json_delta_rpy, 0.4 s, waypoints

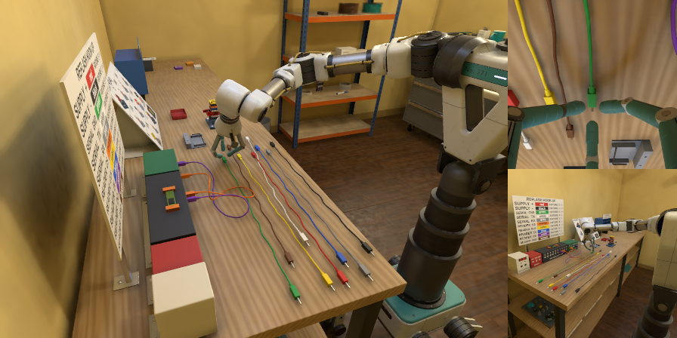R 614 -440 40, -1 -50 -87, 85 -45 25, 19, tips 0 -17 200, 14 8 199, -14 8 199. Base. Camera 836 505 567, -28 -80 -53, -94 33 0

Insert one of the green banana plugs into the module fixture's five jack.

{"arm": {"position": {"x": 0.1, "y": 0.2, "z": -24.4}, "rotation": {"roll": 0.1, "pitch": 0.1, "yaw": 1.0}, "grip": 0.12, "thumb": {"thumb_x": 0.0, "thumb_y": -0.4, "thumb_z": -0.3}, "index": {"index_x": -0.7, "index_y": -0.1, "index_z": -0.2}, "middle": {"middle_x": -0.1, "middle_y": 0.1, "middle_z": 0.0}}}
